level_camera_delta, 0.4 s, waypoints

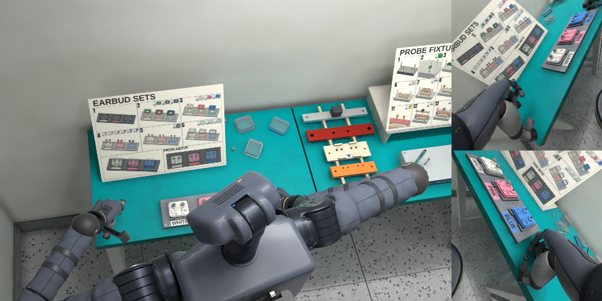R 266 1663 755, 0 100 0, -65 0 76, 13, tips 18 27 106, 17 66 107, 7 43 74, -10 40 66, -22 39 60. L -218 1581 667, 0 100 0, -33 0 -94, 32, tips 16 -14 108, 16 -79 109, 6 -43 74, -10 -40 66, -21 -39 60. Base. Camera 1659, 6 86 51, 100 -7 0

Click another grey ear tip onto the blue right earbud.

R500500499500500500491t500505500i501492500m500500500r500500500l500500500 L500500500500500500499t500500500i500500500m500500500r500500500l500500500 B500500500
